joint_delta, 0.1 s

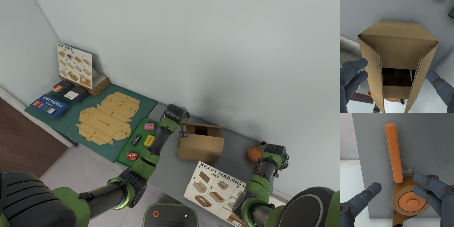R joints 40 8 75 -37 -66 -101, 410 -567 109, 9 -1 -100, 29 96 2, 52, tips 0 -35 146, 12 34 146, -12 34 146. L joints -28 15 93 -3 -66 -153, 562 -64 276, -3 -26 -97, 99 -11 0, 95, tips 0 57 145, 12 -55 147, -12 -56 147. Torso joints 836. Base. Camera 107 2 1032, 59 3 -81, 6 -100 0

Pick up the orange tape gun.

R500503490492513479499t500500500i500500500m500500500 L500500499500501500501t500500500i500500500m500500500 B500500500
